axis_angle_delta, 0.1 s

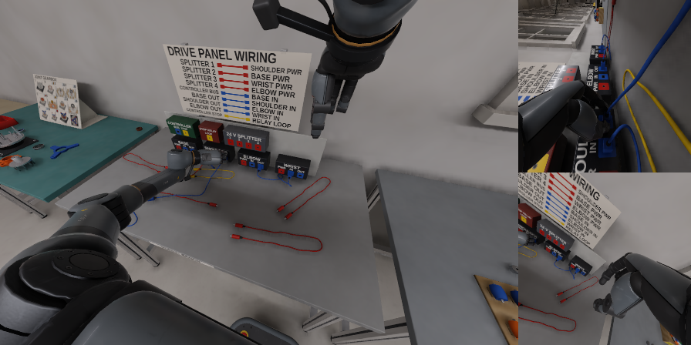R 433 28 445, 0 0 -100, 100 0 0, 16, tips 17 24 124, 26 69 125, 6 44 75, -13 40 67. L 685 428 46, 80 -1 -60, -17 95 -25, 0, tips 11 -37 122, 25 -58 124, 6 -45 64, -14 -43 57. Base. Head 20 44. Camera 123 29 599, 68 25 -69, 35 -94 0

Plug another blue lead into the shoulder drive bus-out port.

right position: 0.4 0.0 -0.1; rotation: 0.13 0.99 0.01 0.2; gripper: 1.6; thumb: 0.0 0.0 0.0; index: 0.0 0.0 0.0; middle: 0.0 0.0 0.0; ring: 0.0 0.0 0.0
left position: 0.9 -0.2 0.0; rotation: 0.18 -0.47 -0.86 0.6; gripper: 0.0; thumb: 1.2 -4.2 -2.5; index: -0.3 4.1 -2.9; middle: 0.0 0.0 0.0; ring: 0.0 0.0 0.0
base: 0.0 0.0 0.0
